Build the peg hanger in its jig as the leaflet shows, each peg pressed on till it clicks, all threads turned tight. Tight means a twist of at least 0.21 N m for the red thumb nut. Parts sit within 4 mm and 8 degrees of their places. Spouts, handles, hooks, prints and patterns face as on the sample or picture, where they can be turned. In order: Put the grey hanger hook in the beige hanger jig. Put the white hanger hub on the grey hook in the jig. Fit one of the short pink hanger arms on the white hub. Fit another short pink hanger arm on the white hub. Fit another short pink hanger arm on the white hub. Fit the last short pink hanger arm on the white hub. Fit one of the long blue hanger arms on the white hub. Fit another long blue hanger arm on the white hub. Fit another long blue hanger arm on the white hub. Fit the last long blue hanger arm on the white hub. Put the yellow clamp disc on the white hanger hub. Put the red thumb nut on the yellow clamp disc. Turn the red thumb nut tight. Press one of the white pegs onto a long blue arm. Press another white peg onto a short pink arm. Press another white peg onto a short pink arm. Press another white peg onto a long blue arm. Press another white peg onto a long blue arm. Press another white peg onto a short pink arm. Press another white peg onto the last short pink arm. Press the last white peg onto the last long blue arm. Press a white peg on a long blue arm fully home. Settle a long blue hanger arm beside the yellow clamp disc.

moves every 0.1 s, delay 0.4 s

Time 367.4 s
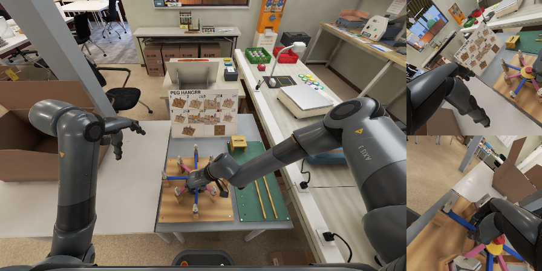C549 R491665315500600500400500502011t516533624i525560625m506561625r487540566e581556308 L437602333500600500466500406096t517513622i529394623m506393625r482393621e419619251 E500549

Rt503528488i499486494m500489494
Rt503526489r500500497
R500501500500499500500i499485495r500500497
R499501500500498500500
R498500500500497500500r500500497
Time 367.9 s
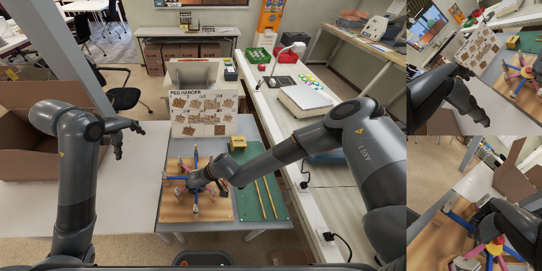C549 R491665315500600500400500502008t516535624i524558625m506559624r487540565e581556308 L437602333500600500466500406096t517513622i529394623m506393625r482393621e419619251 E500549

R497501500500497500500
R497501500500497500500i499485494r500500497
hold
hold
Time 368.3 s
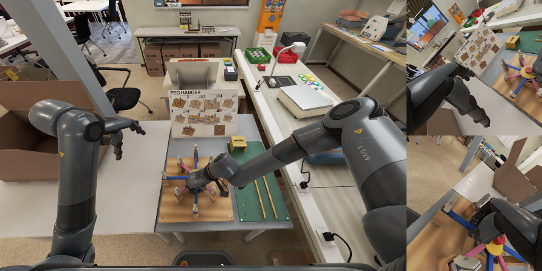C549 R491665315500600500400500500006t516536623i524558625m506558624r487540562e580556309 L436602333500600500466500406096t517513622i529394623m506393625r482393621e419619252 E500549

Ri499486494r500501498
Rt503520493i499489496m500492496r500501499
Rt501507498i500496499m500497499
Rt500499500i500501500m500501500r500499501
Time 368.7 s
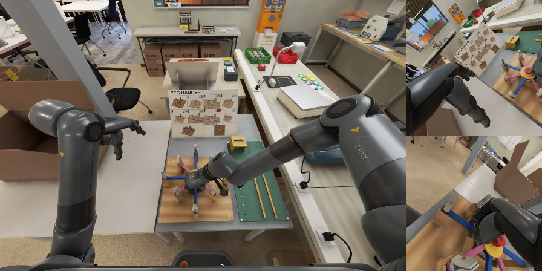C549 R490665315499600499400499497006t516535623i524558625m506558624r487540559e578555309 L436602333500600500466500406096t517513622i529394623m506393625r482393621e419619251 E500549

Rt500499500i500501500
Rt500499500i500502500m500502500
Rt500499500i500502500m500503500
Rt500495500i501507500m500506500r500500502
Rt500493499m500506500r500500505
Rt500495499r500499506
Rt501498500r500500506
hold
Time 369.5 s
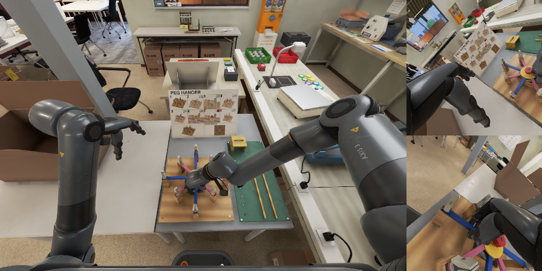C549 R490665315500600500400500497011t516532624i525560625m506560624r487540558e578555309 L436602333500600500466500406096t517513622i529394623m506393625r482393621e419619251 E500549

hold
R500491500t500501500i500500499r500500501
R500480500r500500501
R500469500
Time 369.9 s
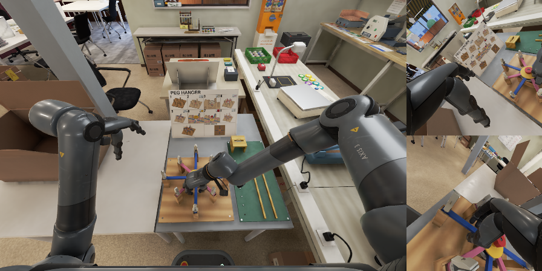C549 R490665315500600500400500496023t516527623i525566625m506566624r487540563e578556309 L437602333500600500466500406096t517513622i529394623m506393625r482393621e419619251 E500549

R500460499
R502450501
R507445502500502500500
R523453508500507500500
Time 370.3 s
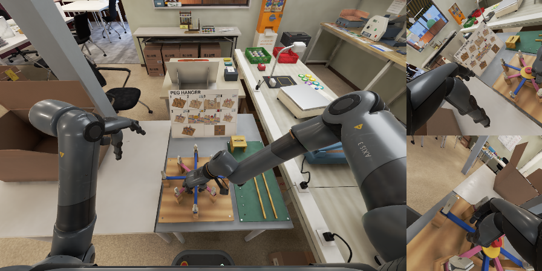C549 R490661315500600500400500496023t517527624i525566624m506566624r487540566e579552309 L436602333500600500466500406096t517513622i529394623m506393625r482393621e419619251 E500549

R541466513500512500500
R555481518500515500500
R560493520500516499500
R561498521499517499500
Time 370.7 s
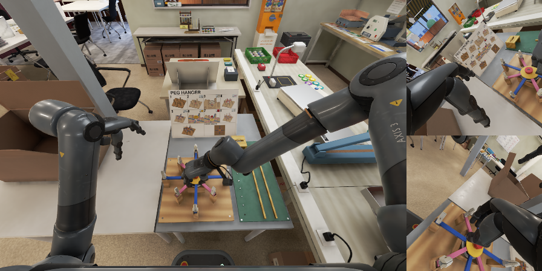C549 R492641315500600500400500498023t517527623i525566624m506566624r487540567e581532307 L437602333500600500466500406096t517513622i529394623m506393625r482393621e419619251 E500549

R559498521499516500500
R552498519500514500500
R546497516500513499500e521501475
R540498513500511499500e518504478
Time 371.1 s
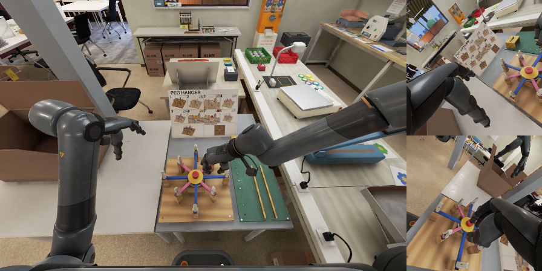C549 R513632323500600501402500518023t517527623i525566624m506566624r487540567e596522295 L436602333500600500466500406096t517513622i529394623m506393625r482393621e419619252 E500549

R536501511500508499500e514505482
R526500509500504500500e509504488
R518499507500502500500e506503492
R512499505e504503495
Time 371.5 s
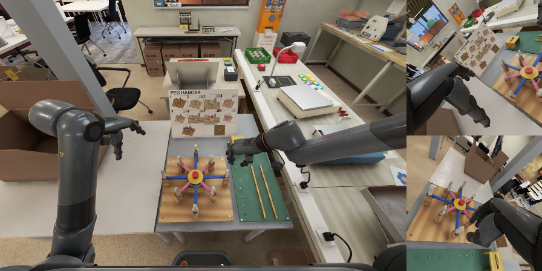C549 R535630331500600501408499539023t517527623i525566624m506566624r487540567e608521282 L437602333500600500466500406096t517513622i529394623m506393625r482393621e419619251 E500549

R508500503e503504497
R504500501e501503499
hold
hold
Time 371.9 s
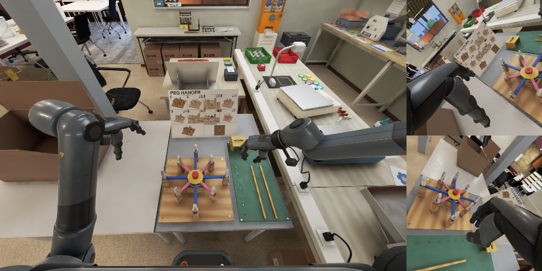C549 R547630335500600501411500546023t517527623i525566624m506566624r487540567e613523276 L436602333500600500466500406096t517513622i529394623m506393625r482393621e419619251 E500549

hold
hold
hold
hold
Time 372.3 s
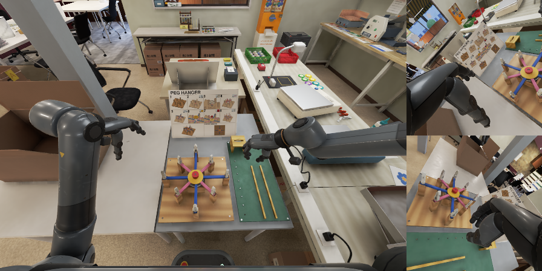C549 R550630336500600500411500547023t517527623i525566624m506566624r487540567e614524275 L436602333500600500466500406096t517513622i529394623m506393625r482393621e419619251 E500549

hold
hold
hold
hold
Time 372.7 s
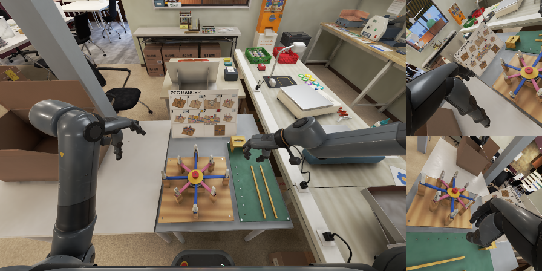C549 R550630336500600500412500547023t517527623i525566624m506566624r487540567e614524275 L437602333500600500466500406096t517513622i529394623m506393625r482393621e419619251 E500549

hold
hold
hold
hold
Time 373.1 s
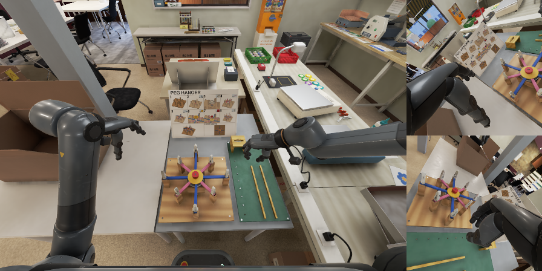C549 R550630336500600500412500547023t517527623i525566624m506566624r487540567e614524275 L436602333500600500466500406096t517513622i529394623m506393625r482393621e419619251 E500549

done
